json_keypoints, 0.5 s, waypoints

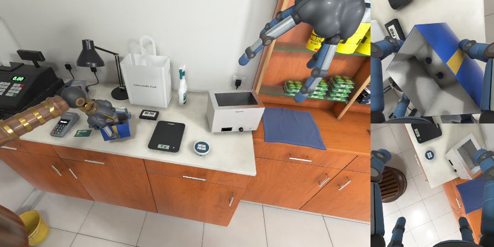R 607 -146 569, 24 29 -93, 43 -89 -17, 195, tips 0 -110 179, 109 0 179, 0 109 179, -109 0 179. L 730 499 130, 47 -10 -88, -80 -47 -38, 135, tips 0 79 179, 76 0 179, -1 -76 179, -78 1 179. Camera 118 17 782, 71 13 -69, 18 -98 0
{"right": {"points": [578.3, -180.8, 680.2, 561.2, -50.0, 587.5, 653.1, -241.3, 550.8], "thumb": [0.0, -109.6, 178.9], "index": [109.4, 0.0, 179.0], "middle": [0.0, 109.4, 179.0], "ring": [-109.4, 0.0, 179.0]}, "left": {"points": [673.0, 510.0, 234.7, 668.2, 462.1, 100.1, 791.8, 535.1, 159.2], "thumb": [0.0, 79.2, 178.9], "index": [76.3, 0.4, 178.5], "middle": [-0.5, -75.6, 178.5], "ring": [-77.7, 0.6, 178.8]}}

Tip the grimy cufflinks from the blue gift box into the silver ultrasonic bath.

{"right": {"points": [578.4, -181.3, 679.9, 561.4, -50.3, 587.4, 653.4, -241.6, 550.5]}, "left": {"points": [688.4, 479.6, 274.1, 683.6, 452.9, 137.8, 804.9, 489.2, 198.7], "thumb": [0.0, 66.3, 178.7], "index": [55.8, 0.1, 176.7], "middle": [1.5, -55.6, 177.6], "ring": [-56.7, -1.4, 177.8]}}
